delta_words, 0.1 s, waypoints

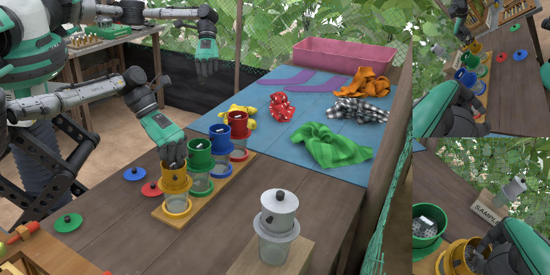R -87 485 707, -1 100 -1, 81 0 -58, 1, tips 15 36 124, 16 58 125, 6 45 63, -10 43 56, -22 41 51. L -20 429 1125, 0 100 0, 7 0 100, 5, tips 15 -32 124, 15 -61 125, 6 -44 74, -10 -40 66, -21 -39 60. Base. Camera 649, -1 51 86, 100 1 0

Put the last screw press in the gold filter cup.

R right 1 up 8 ccw 8 close 1t500501500i500499500r500499500l501500500 L right 0 tipaway 0 open 1t500500500i500499500m500500500r500500500l500500500 B501500500
